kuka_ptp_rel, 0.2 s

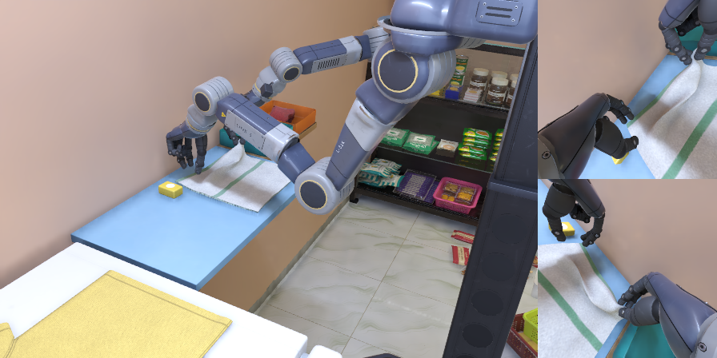R joints 35 69 -96 85 44 -54 45, 570 -92 62, -1 0 -100, 95 30 -1, 1, tips 15 38 126, 25 53 126, 6 55 127, -10 43 56, -22 42 51. L joints -13 32 6 78 6 -75 -15, 590 94 54, -2 1 -100, -93 37 2, 31, tips 16 -23 124, 25 -69 126, 6 -70 126, -10 -41 64, -22 -40 58. Torso joints 640. Base. Camera -86 1030 615, 40 -80 -46, -88 -47 5

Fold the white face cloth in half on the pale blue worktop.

R: GRIP(0.0)
L: PTP_REL {A1 0.09, A2 1.19, A3 -0.23, A4 -2.82, A5 0.65, A6 1.54, A7 -1.31}
L: GRIP(33.8)
